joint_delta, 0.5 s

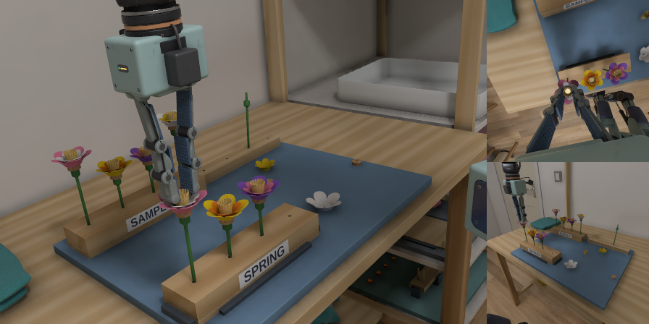R joints -53 29 7 99 -4 52 37, 296 428 210, 1 0 -100, 41 -91 0, 19. Torso joints 367. Base. Camera -259 545 470, 86 -32 -40, -38 -92 -10

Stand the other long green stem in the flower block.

R500497500499500503500510 B500500500
